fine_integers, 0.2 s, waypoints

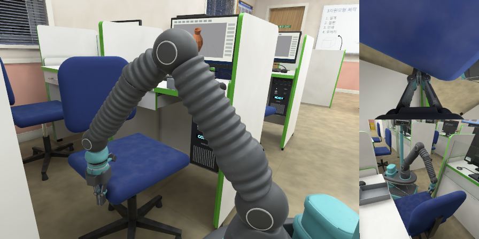R 494 -264 432, 0 0 -100, -94 33 0, 0. Camera 335 396 954, -16 -93 -32, -99 15 4
49400,-26445,43159,18166,-25619,70,0

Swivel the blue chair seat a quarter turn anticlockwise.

44630,-25925,43250,17558,-26055,-13,0
